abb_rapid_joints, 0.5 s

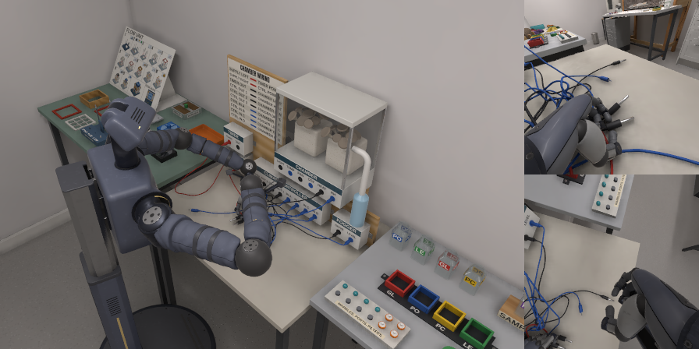R joints 112 63 -106 132 -88 83 -16, 413 -201 1031, 18 60 -78, 0 -79 -61, 9, tips 18 30 106, 18 64 108, 7 43 74, -10 40 66, -22 39 60. L joints 66 29 -93 67 -55 68 122, 470 86 800, -46 -2 -89, -2 100 -1, 8, tips 17 -30 106, 18 -63 107, 6 -43 74, -10 -40 66, -22 -39 60. Torso joints 703. Base. Camera -143 -1208 2133, 39 69 -61, 88 -48 1
T_ROB_R: MoveAbsJ [112.3,63.2,-106.4,131.9,-87.6,82.8,-16.1], vmax, fine, tool0;
T_ROB_R: g_MoveTo 8.9;
T_ROB_R: Set_thumb [17.6,29.8,106.2];
T_ROB_R: Set_index [17.5,64.2,108.1];
T_ROB_R: Set_middle [6.7,43.2,73.6];
T_ROB_R: Set_ring [-10.2,40.0,66.0];
T_ROB_R: Set_little [-21.6,38.6,59.6];
T_ROB_L: MoveAbsJ [66.3,29.0,-93.2,66.7,-54.7,67.5,122.0], vmax, fine, tool0;
T_ROB_L: g_MoveTo 7.7;
T_ROB_L: Set_thumb [17.1,-30.3,106.1];
T_ROB_L: Set_index [17.9,-63.0,106.7];
T_ROB_L: Set_middle [6.3,-43.0,74.1];
T_ROB_L: Set_ring [-10.2,-39.9,65.8];
T_ROB_L: Set_little [-21.7,-38.7,59.7];
Set_torso [702.8];
Set_base [0.0,0.0,0.0];

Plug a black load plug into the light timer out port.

T_ROB_R: MoveAbsJ [112.3,63.0,-106.3,131.7,-87.5,82.8,-16.2], vmax, fine, tool0;
T_ROB_R: g_MoveTo 9.3;
T_ROB_R: Set_thumb [17.4,30.3,106.3];
T_ROB_R: Set_index [17.2,64.1,108.1];
T_ROB_R: Set_middle [6.6,43.3,73.8];
T_ROB_R: Set_ring [-10.3,39.9,66.0];
T_ROB_R: Set_little [-21.1,39.1,59.2];
T_ROB_L: MoveAbsJ [66.0,28.7,-93.6,66.1,-55.0,67.6,122.1], vmax, fine, tool0;
T_ROB_L: g_MoveTo 0.0;
T_ROB_L: Set_thumb [17.2,-35.3,106.2];
T_ROB_L: Set_index [18.1,-56.9,107.9];
T_ROB_L: Set_middle [6.2,-43.3,73.7];
T_ROB_L: Set_ring [-10.1,-40.0,66.0];
T_ROB_L: Set_little [-21.4,-38.7,59.7];
